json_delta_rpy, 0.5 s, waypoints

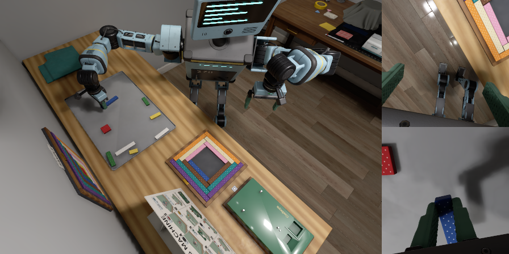R 365 -604 71, 0 0 -100, -59 -81 0, 21. L 478 182 295, 0 0 -100, 0 -100 0, 110. Base. Camera 1019 -95 948, -53 -1 -85, -7 100 3

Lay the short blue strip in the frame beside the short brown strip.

{"right": {"position": {"x": 53.6, "y": 186.9, "z": -0.1}, "rotation": {"roll": 0.4, "pitch": 0.0, "yaw": 1.1}, "grip": 0.12}, "left": {"position": {"x": 0.0, "y": 0.0, "z": 0.1}}, "base": {"forward": 0.1, "left": 0.2, "turn_left": 0.0}}
